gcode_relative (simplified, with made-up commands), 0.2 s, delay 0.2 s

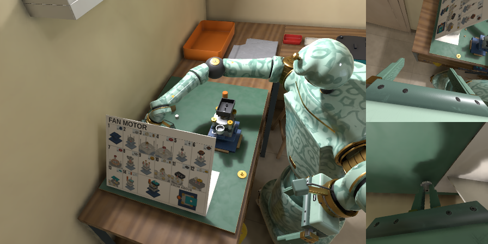R 776 -197 872, 53 0 -85, -1 100 0, 13. L 402 340 1135, 43 -26 -86, -50 -87 1, 110. Base. Camera 617 565 1728, -3 -70 -72, -98 15 -11

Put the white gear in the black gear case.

T1 G91 G1 X-41.7 Y1.8 Z32.5 A0.0 B0.2 C-15.8 S9.3
